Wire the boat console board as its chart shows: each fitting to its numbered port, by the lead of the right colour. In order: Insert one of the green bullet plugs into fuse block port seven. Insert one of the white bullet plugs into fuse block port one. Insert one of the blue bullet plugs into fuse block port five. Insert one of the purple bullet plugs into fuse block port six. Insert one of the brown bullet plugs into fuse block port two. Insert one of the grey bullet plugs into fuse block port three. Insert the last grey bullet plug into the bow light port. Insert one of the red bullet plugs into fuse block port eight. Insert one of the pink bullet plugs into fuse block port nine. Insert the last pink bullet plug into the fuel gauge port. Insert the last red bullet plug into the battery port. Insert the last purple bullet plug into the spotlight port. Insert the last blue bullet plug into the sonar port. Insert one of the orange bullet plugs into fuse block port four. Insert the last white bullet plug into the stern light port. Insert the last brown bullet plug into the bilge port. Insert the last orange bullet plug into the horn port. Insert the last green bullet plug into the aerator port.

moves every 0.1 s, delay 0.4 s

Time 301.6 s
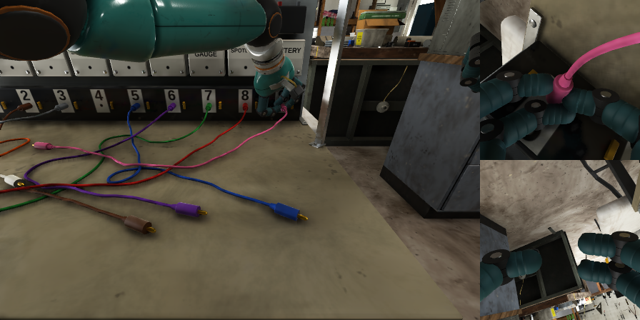C529 R585520326500574567407476527026t500478629i512521631m488521631e639473235 L526542385533575558422556472000t500510630i512488631m488505629e461496293 E500529

L499499504t500501500i500499500m500499500
L499499503500500500500t500502500i500497500m500497500
L499499502500499500500t500503500i500496500m500495500
L499500499503495497500t500504500i500495500m500494500
L499501496506491494500i500495500m500481502
L500502493506489493500i500499500m500478502
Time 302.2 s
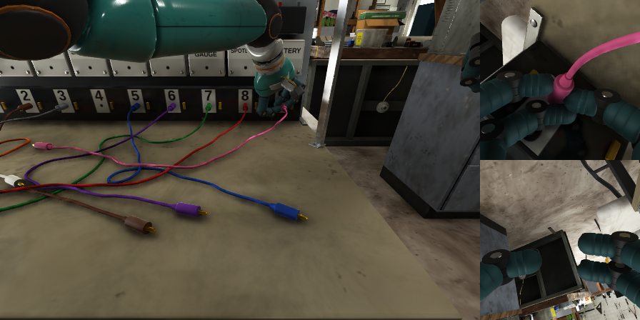C529 R585520326500574567407476527026t500478629i512521631m488521631e639473235 L526542385533574558422556473000t500511630i512488630m488505628e461497293 E500529

L501502491506488493500t500494500i500505500m500495503
L501502491507488493500t500493500i500505500
L501502492507489493500t500493500i500505500m500499501e494517492
L501502495504493496500t500500499i500505500
Lt500498498i500502499m500503499
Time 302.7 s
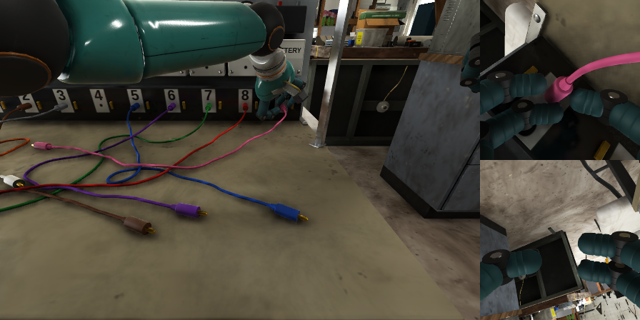C529 R585520326500574567407476527026t500478629i512521631m488521631e639473235 L525542384531568566429563468012t500516630i512482630m488491629e456503291 E500529

Lt500492494i500507496m500510496
Lt500488492i500509494m500514494
L500500502t500491494i500506496m500509496
L500498505t500495498i500504498m500503499
L501497508i500505498m500502500
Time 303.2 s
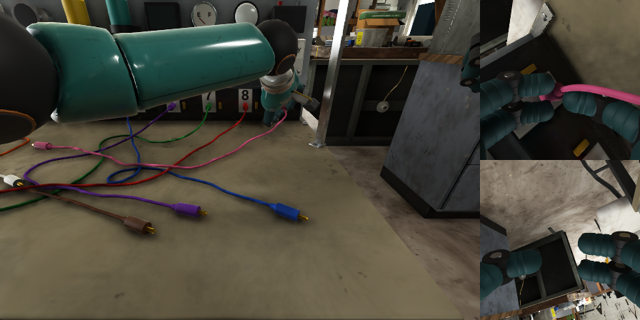C529 R585520326500574567407476527026t500478629i512521631m488521631e639473235 L526542381525559576440572464006t500511629i512488631m488488630e454510288 E500529

L500497511t500495498
L500497513t500495499
L499497514t500497501i500502500m500499501
L499497514t500499503i500500501m500497502
hold
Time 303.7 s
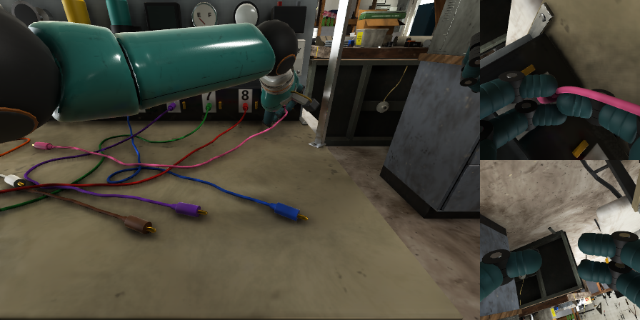C529 R585520326500574567407476527026t500478629i512521631m488521631e639473235 L526542381525560576440571463000t500507626i512490629m488498627e455510288 E500529

hold
L499498514501500500500
hold
hold
L498499514501500500500
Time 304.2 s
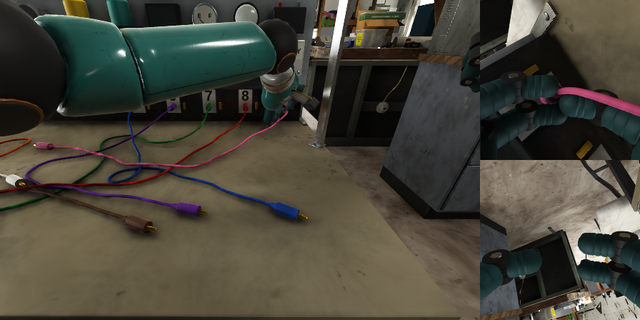C528 R585520326500574567407476527026t500478629i512521631m488521631e639473236 L526542383525560576440571463000t500508625i512491628m488498627e456509289 E500529

L497500515
L496501515
L496502515
hold
L498501512
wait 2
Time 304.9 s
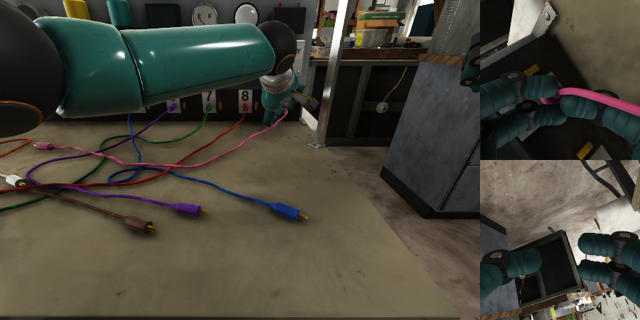C528 R585520326500574567407476527026t500478629i512521631m488521631e639473236 L525542383526559576440572464000t500509626i512491628m488498628e456509289 E500529

Re500509499
Re499523499
Re497535499
Re495539500
Re493540500
Re490542501
